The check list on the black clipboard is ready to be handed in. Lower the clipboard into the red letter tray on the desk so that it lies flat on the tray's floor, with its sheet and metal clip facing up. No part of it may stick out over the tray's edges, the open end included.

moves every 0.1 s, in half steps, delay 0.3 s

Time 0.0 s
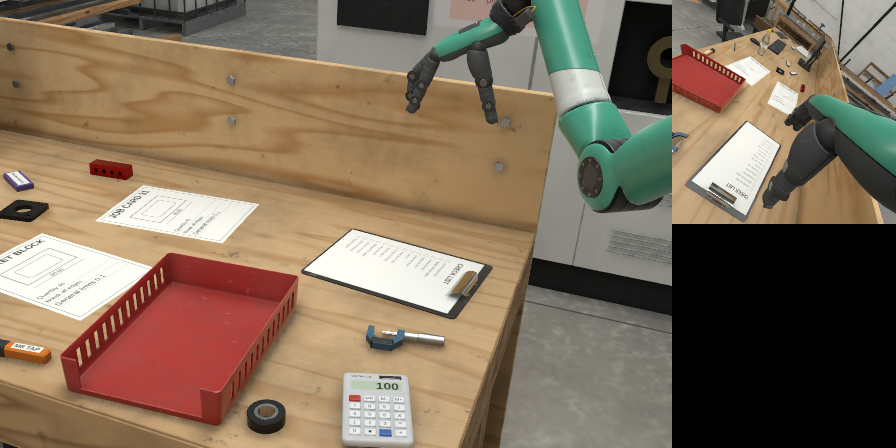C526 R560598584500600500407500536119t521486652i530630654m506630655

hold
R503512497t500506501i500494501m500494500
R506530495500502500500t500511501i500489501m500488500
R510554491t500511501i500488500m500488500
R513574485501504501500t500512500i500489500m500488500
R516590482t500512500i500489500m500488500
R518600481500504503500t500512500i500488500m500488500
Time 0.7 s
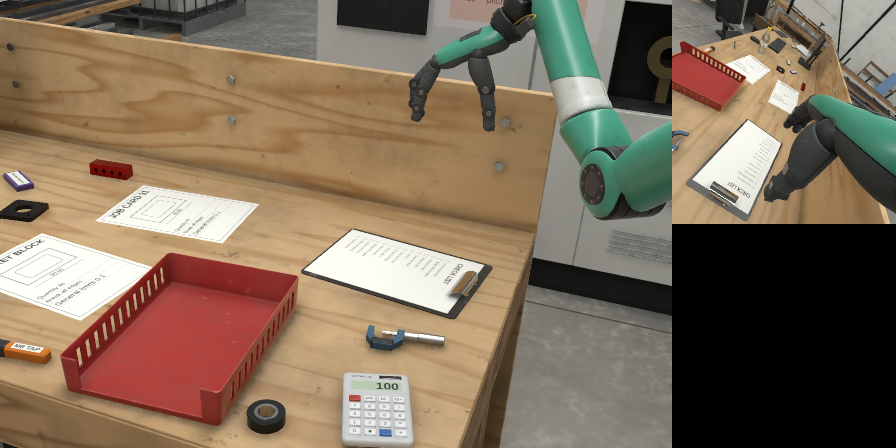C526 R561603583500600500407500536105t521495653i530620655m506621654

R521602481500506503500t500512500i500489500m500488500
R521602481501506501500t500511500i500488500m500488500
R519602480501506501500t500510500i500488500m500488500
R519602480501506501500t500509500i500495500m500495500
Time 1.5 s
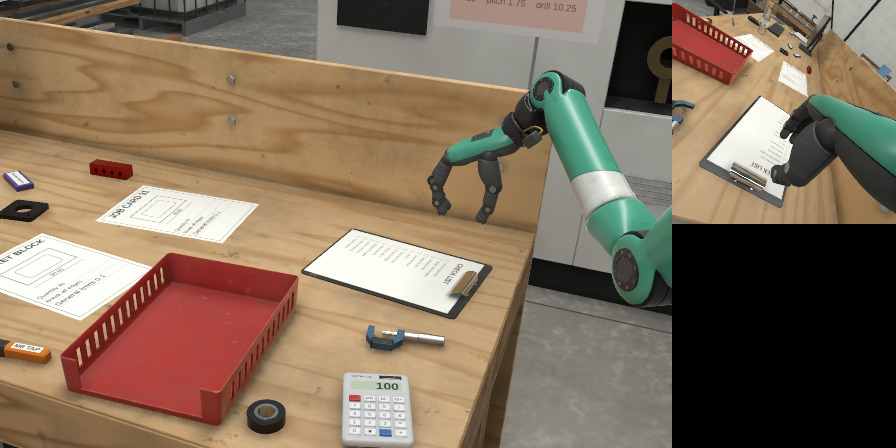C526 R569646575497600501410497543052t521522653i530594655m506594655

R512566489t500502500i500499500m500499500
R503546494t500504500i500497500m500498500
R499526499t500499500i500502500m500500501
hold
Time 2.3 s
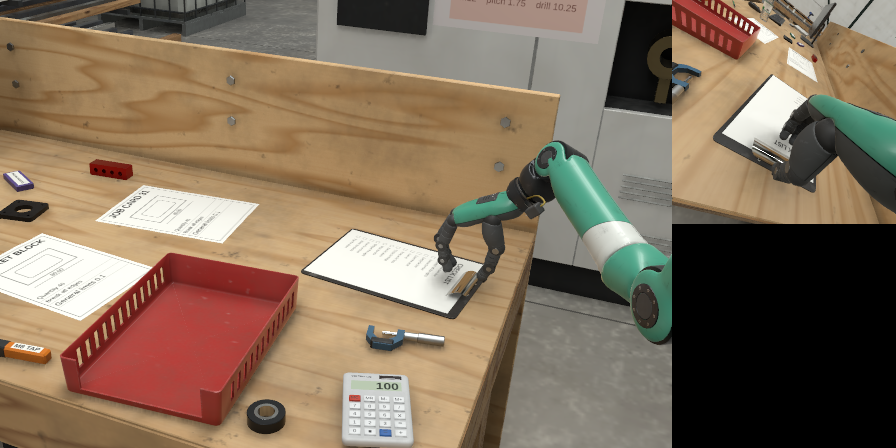C526 R573671571495600502411495546046t521525653i530591654m506591655

R501504501
R501506501
R501506501
R501508501
R500510500
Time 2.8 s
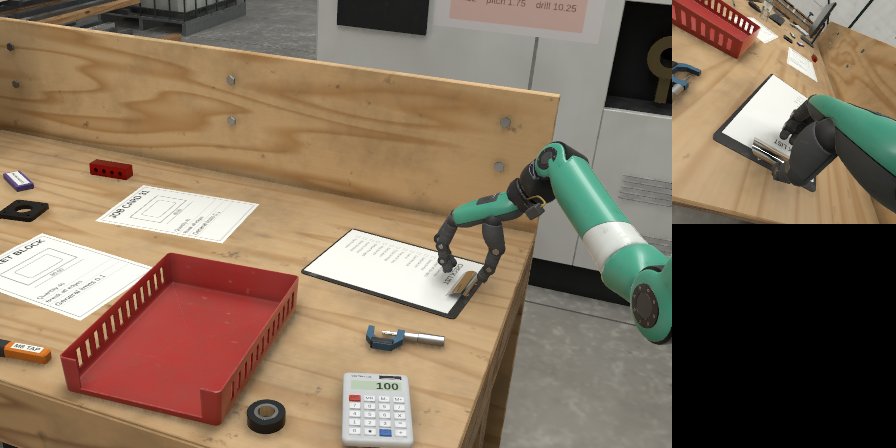C526 R573671572495600502411495546046t521525653i530591654m506591655

R500512500
R500512500
R500510500
R500510500
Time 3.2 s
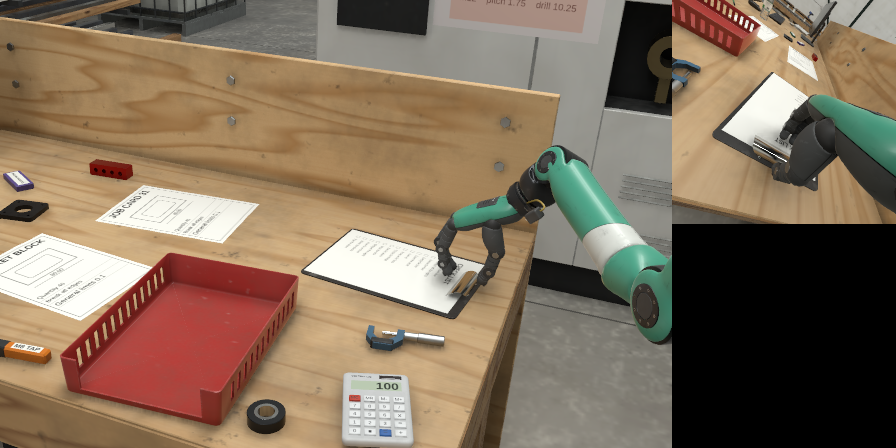C526 R573673572495600502411495546046t521525653i530591654m506591655

R500510500
R500512500
R500512500
R500500500
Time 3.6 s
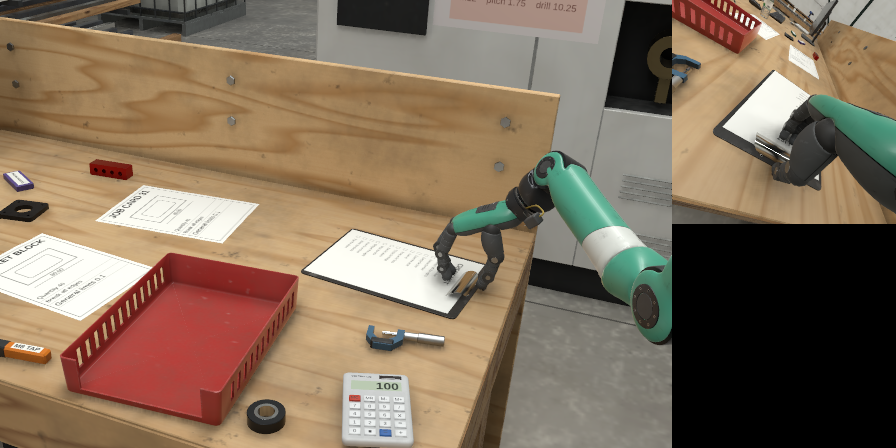C526 R573676572495600502411495546046t521525653i530591654m506591655

hold
hold
hold
hold
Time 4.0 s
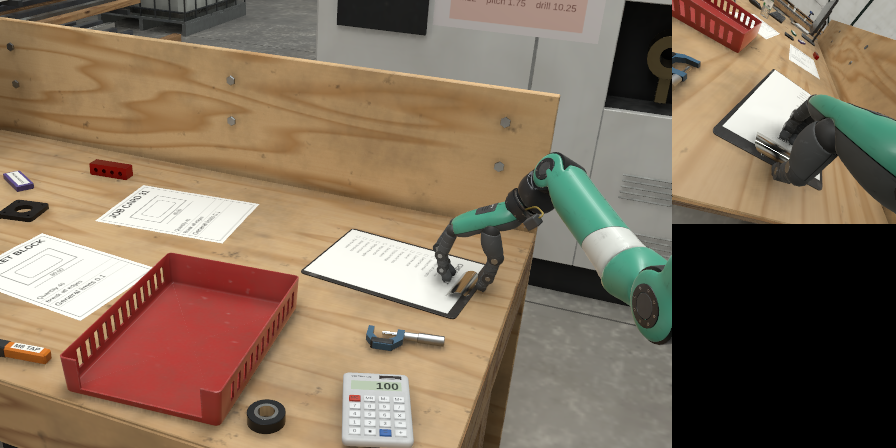C526 R573676572495600502411495546046t522525653i530591654m506591654

hold
R501500499t500503500i500498500m500497500
Rt500505500i500496500m500495500
Ri500496500m500495500
Rt500504500i500496500m500495500
Rt500504500i500495500m500495500
Rm500495500
Rt499504500i500495500m500495500
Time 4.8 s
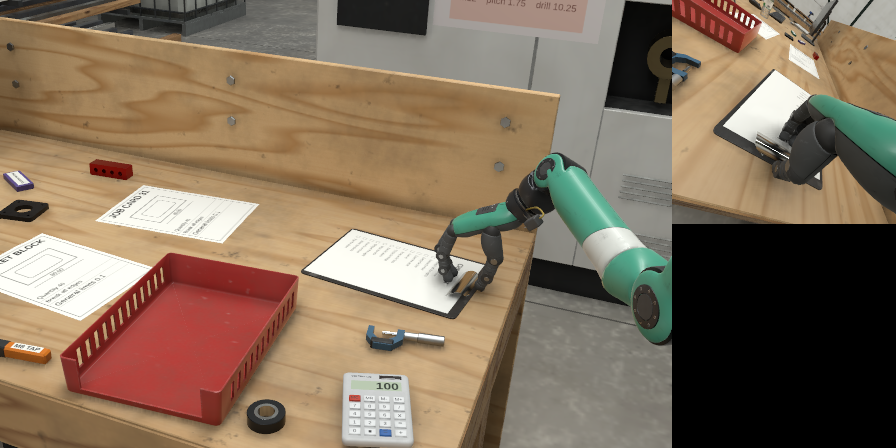C526 R573676572495600502411495546039t522528653i530588654m506587654

Rt499504500i500495500m500495500
Rt500505500i500495500m500500499
Rt500501500i500499500m500501499
Rt501510497i500494498m500495498
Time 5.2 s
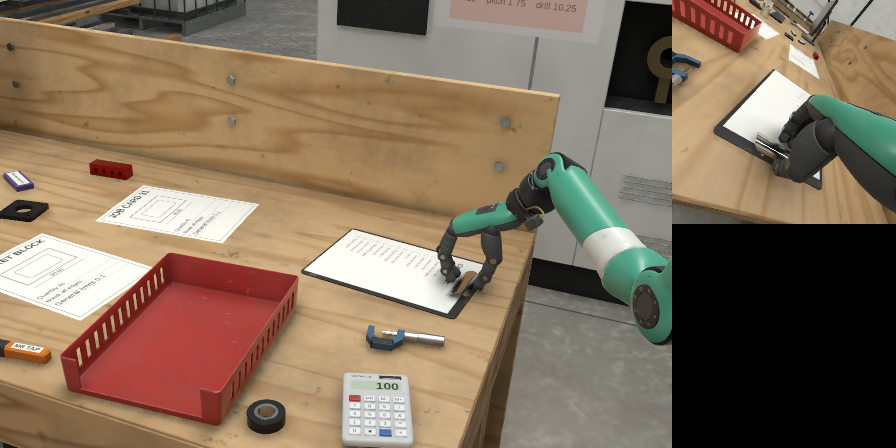C526 R573676572495600502411495546031t522532653i530583655m506582655

Rt502520495i500487496m500491498
Rt503528491i500482494m500489497
R499488499
R499472499t503529490i499482494m501489496
R499446501
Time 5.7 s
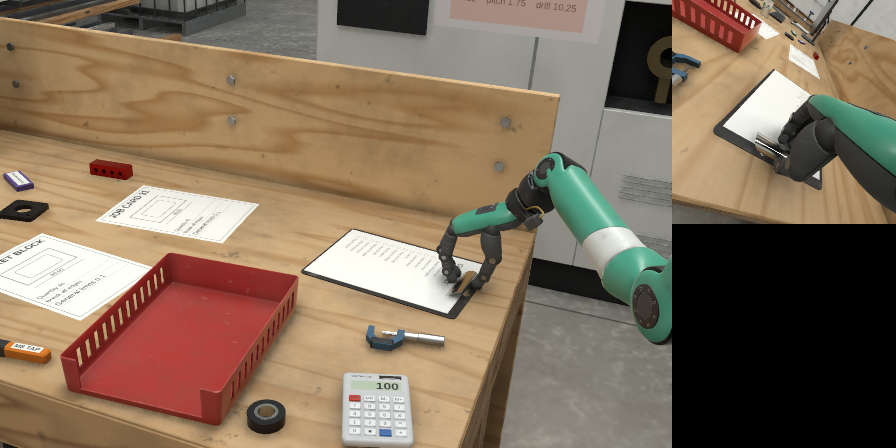C526 R573676572495600502411495546027t521534653i530581655m506581654

R500424503
R500416500
R500420500
R500440500
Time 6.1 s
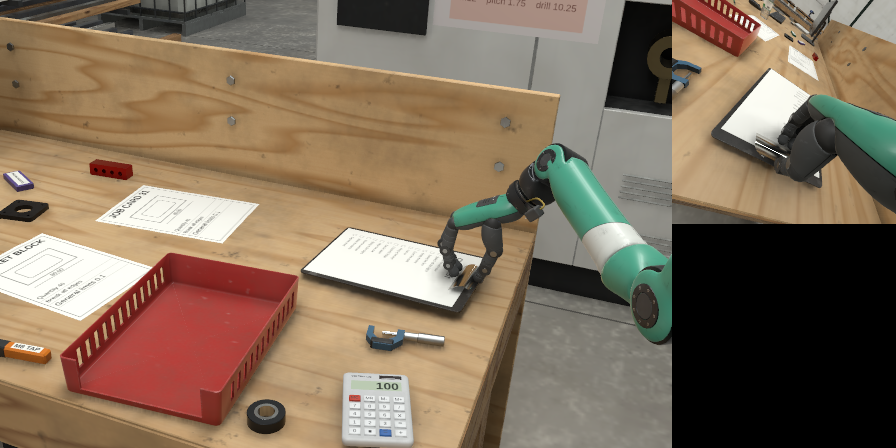C526 R573671572496600502411496546026t520534653i529579654m506580655

R499462501
R500482500
hold
R500498500
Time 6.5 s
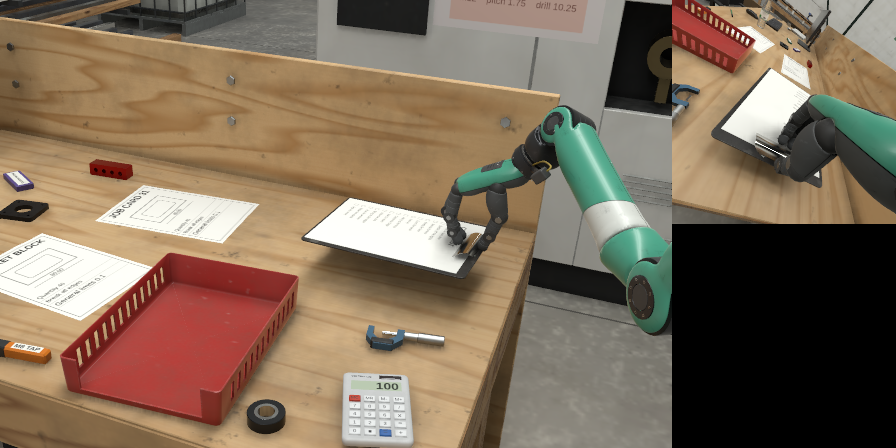C526 R573654572496600502411495546025t520534653i529579654m506580655

hold
hold
Rt506529491
R493496495501504501500
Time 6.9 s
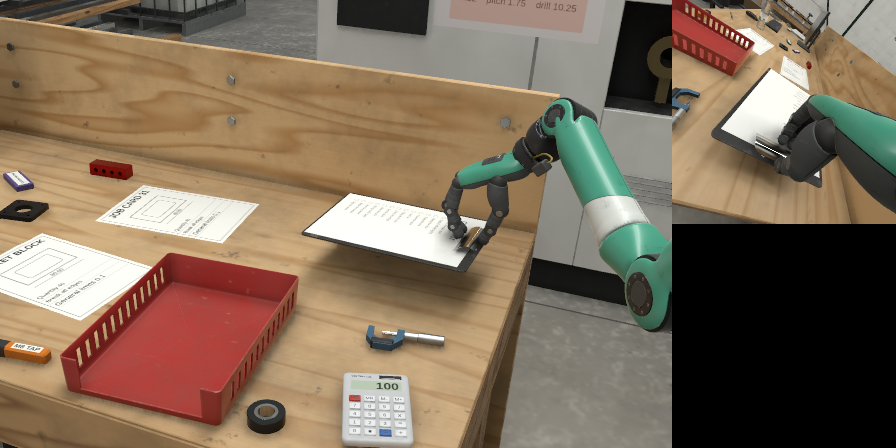C526 R573652572496600502411496546025t520534653i529579654m506580655

R478492485501508501500
R459488473500512500500
R441482462500518500500
R427480450500522500500
R419478444499524499500
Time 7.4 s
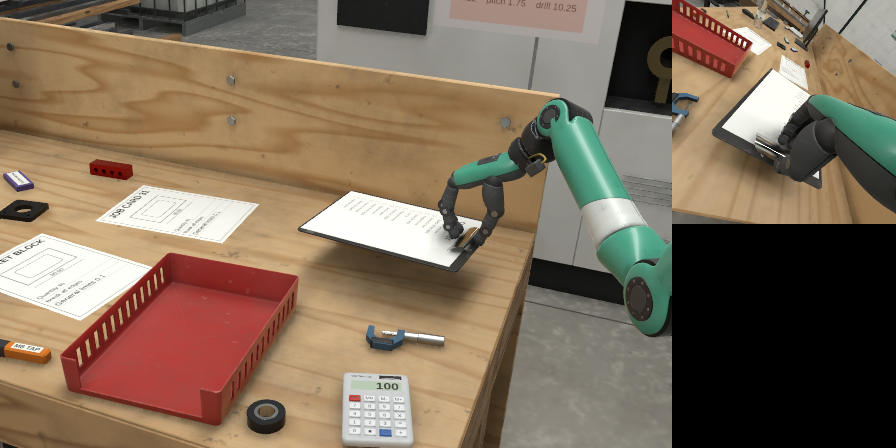C526 R570651569496600502413496550025t521534653i529579654m506580655

R415476442497526500500
R415476442497526500500
R415476442499526499500
R412478442499526499500
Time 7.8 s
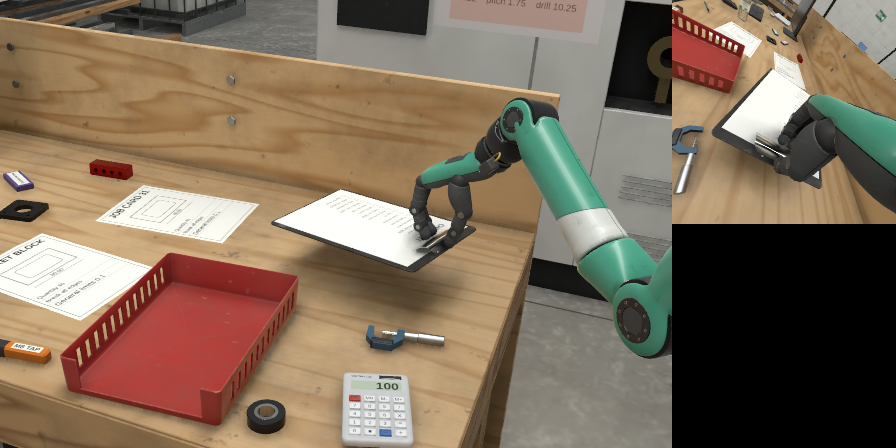C526 R553647558499600501423499564025t521534653i529579654m506580655

R412478442497526500500
R415480442497526500500
R415480442497526500500
R414484441497526500500
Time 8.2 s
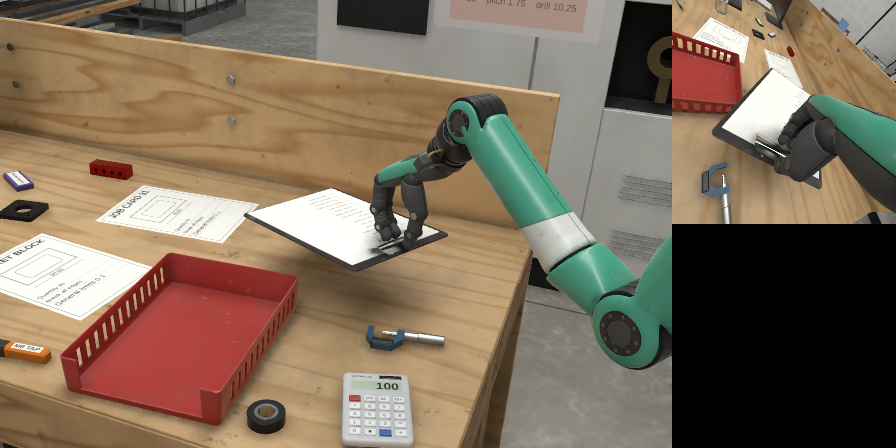C526 R535643545501600499438502578025t521534653i529579654m506580655

R412484442497526500500
R414488441497526500500
R414488441497526500500
R414490441497526500500
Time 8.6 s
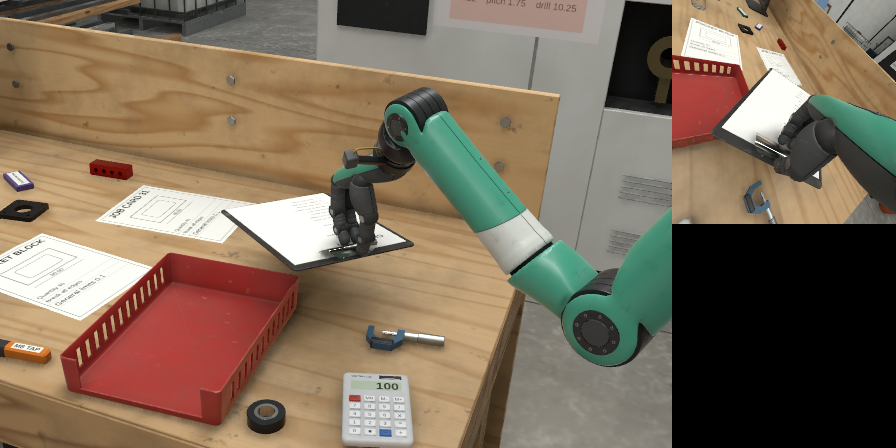C526 R516639532502600495455505589025t521534653i529579654m506580655

R412492442497526500500
R412496442497526500500
R414496441499526501500
R414498441497526503500
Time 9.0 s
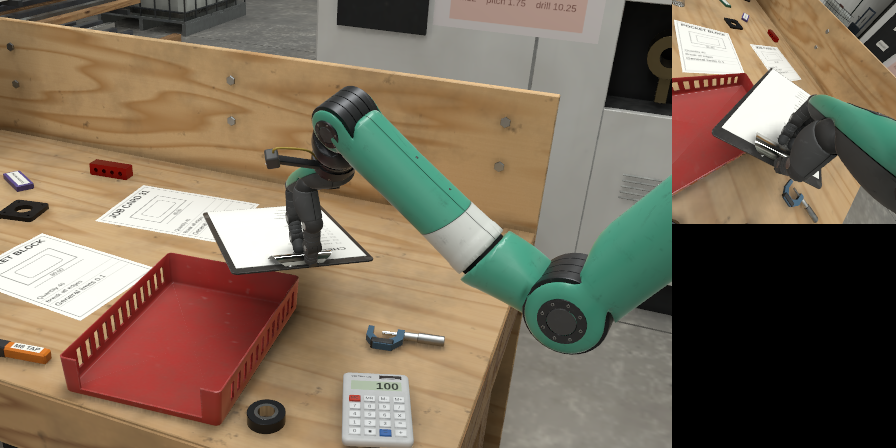C526 R496637518502600492475509596025t521534653i529579654m506580655

R414500441496526501500
R415500442497528500500
R415500442499528501500
R414500441497526503500t506530490i500484495m500489496
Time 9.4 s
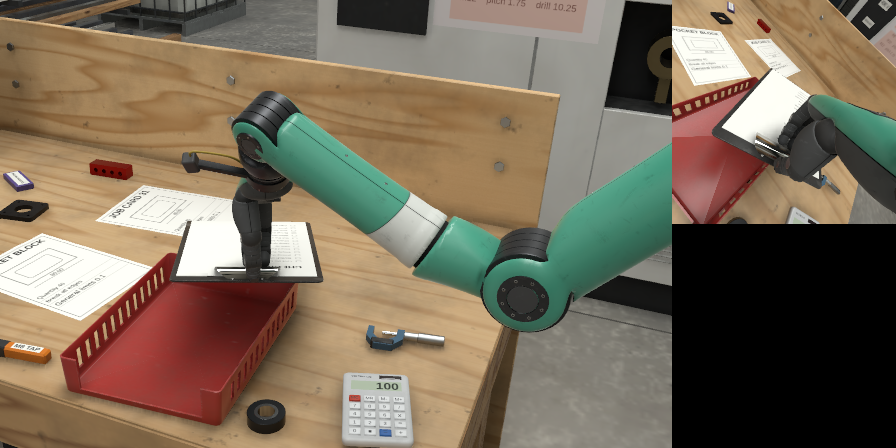C526 R477637505501599488495512599025t521534653i529579654m506580655

R418500445497524503500
R430500453497522503500
R444500462500518503500
R460500471500512503500
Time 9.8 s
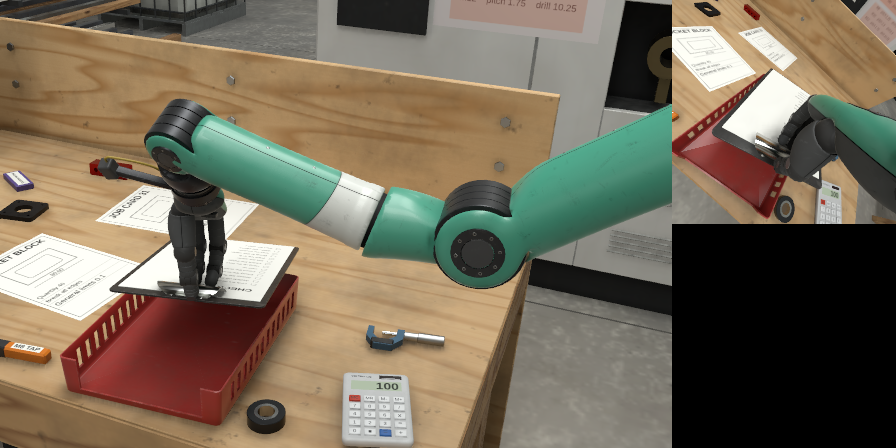C526 R458638492498599485516516598026t521534653i530579654m506580655

R477498483500506503500
R490498495501502501500
hold
R500498500
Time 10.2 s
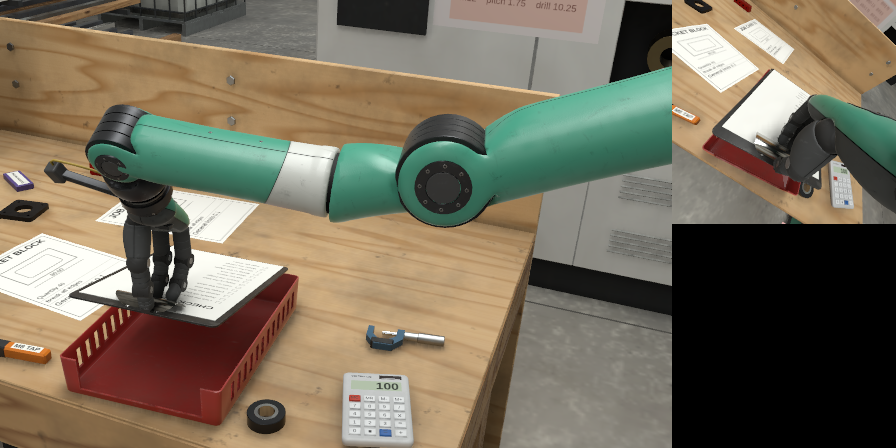C526 R447638484495598483527518595026t522534653i530579654m506580655

R501500499501500499500
hold
hold
R504508502
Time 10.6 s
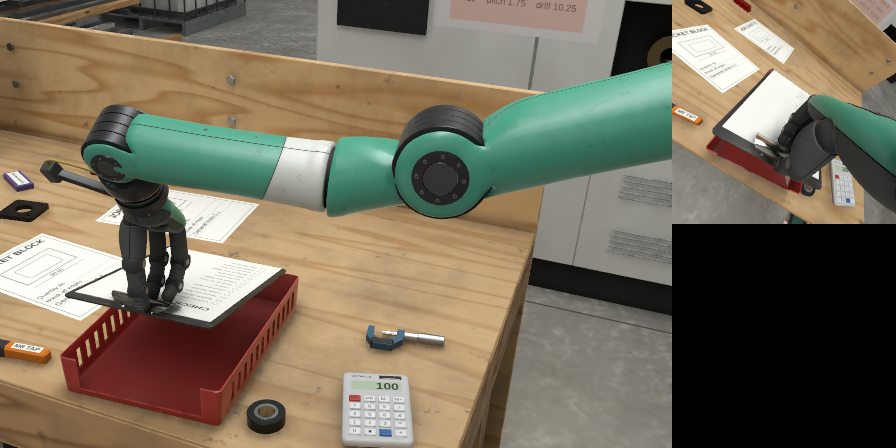C526 R446638483494598483528518595026t522534653i530579654m506580655

R507518502500500500500
R508526506496500501500
R506528513493498501500
R506532516493498501500
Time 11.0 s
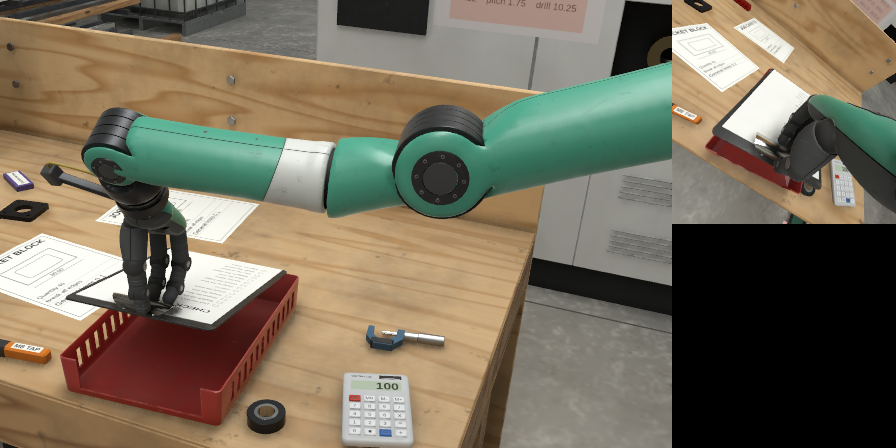C526 R446639483495598483528518594026t522534653i530579654m506580655

R508532515494500503500
R505528512496500501500
R505526509497500500500
R503518506
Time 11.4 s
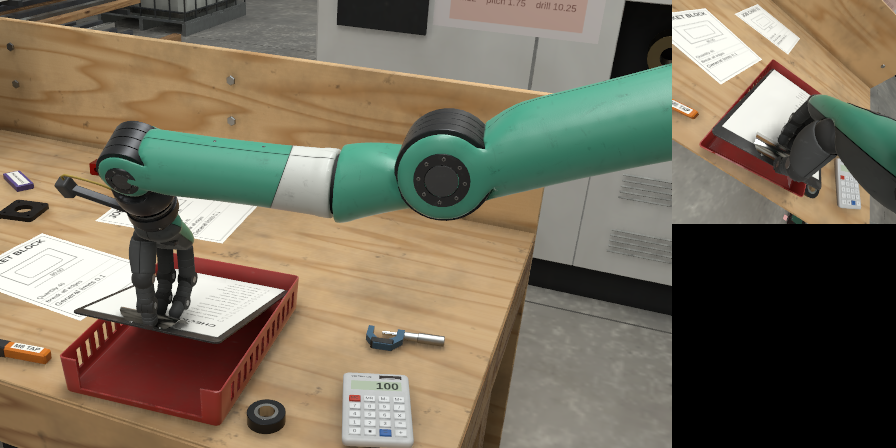C526 R448647486494597477527524593026t522534653i530579654m506580655

R503516503
R500516497507500502500
R499520493511502503500
R498526489513502505500
